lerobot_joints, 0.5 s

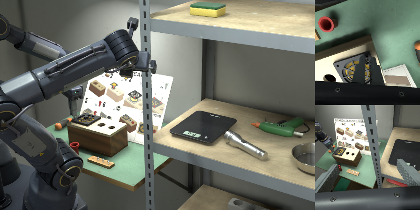R joints 5 -37 -10 105 23 70 128, 298 -283 480, 72 48 -50, 51 -86 -9, 110. L joints -4 30 -1 95 -23 58 -2, 484 218 143, 0 0 -100, 30 95 0, 8. Torso joints 479. Base. Camera -610 -1095 876, 72 57 -39, 62 -79 -2
{"right_j1.pos": 5.1, "right_j2.pos": -37.1, "right_j3.pos": -10.2, "right_j4.pos": 104.8, "right_j5.pos": 23.3, "right_j6.pos": 70.1, "right_j7.pos": 127.8, "right_grip.pos": 100, "left_j1.pos": -4.1, "left_j2.pos": 29.8, "left_j3.pos": -1.1, "left_j4.pos": 95.1, "left_j5.pos": -23.1, "left_j6.pos": 58.5, "left_j7.pos": -1.6, "left_grip.pos": 7, "t1.pos": 479.4, "forward.pos": 0.0, "left.pos": 0.0, "turn_left.pos": 0.0}

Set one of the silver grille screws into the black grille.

{"right_j1.pos": 5.1, "right_j2.pos": -37.0, "right_j3.pos": -10.2, "right_j4.pos": 104.8, "right_j5.pos": 23.3, "right_j6.pos": 70.1, "right_j7.pos": 127.8, "right_grip.pos": 100, "left_j1.pos": -3.9, "left_j2.pos": 30.3, "left_j3.pos": -1.3, "left_j4.pos": 95.9, "left_j5.pos": -23.3, "left_j6.pos": 57.2, "left_j7.pos": -1.5, "left_grip.pos": 0, "t1.pos": 479.4, "forward.pos": 0.1, "left.pos": 0.0, "turn_left.pos": 0.0}
